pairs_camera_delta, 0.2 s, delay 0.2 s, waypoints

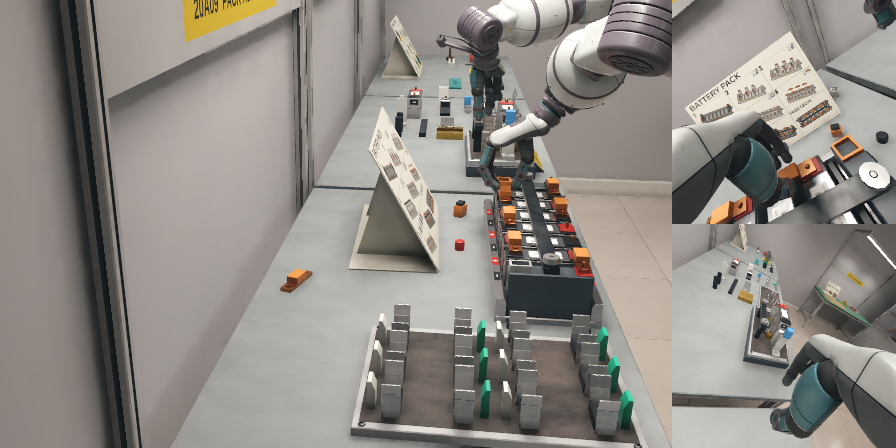R 385 -293 2011, 0 94 35, 54 -29 79, 25, tips 21 26 153, 22 89 154, 8 54 93. L 390 -97 1784, -1 93 36, 99 6 -12, 24, tips 21 -36 153, 33 -80 155, 9 -81 154. Base. Camera 660, 0 -94 -35

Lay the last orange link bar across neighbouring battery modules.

R: position x=+1 y=+0 z=-1 rotation rx=-0.2 ry=-0.2 rz=+0.1 grip=+1 thumb thumb_x=+0 thumb_y=-1 thumb_z=+0 index index_x=-1 index_y=+0 index_z=+0 middle middle_x=+0 middle_y=+0 middle_z=-1 | L: position x=+1 y=-56 z=-21 rotation rx=-0.6 ry=+0.6 rz=-0.3 grip=+11 thumb thumb_x=+0 thumb_y=+6 thumb_z=+0 index index_x=+0 index_y=-6 index_z=+0 middle middle_x=+0 middle_y=-5 middle_z=+0 | base forward=+0 left=+0 turn_left=+0.0
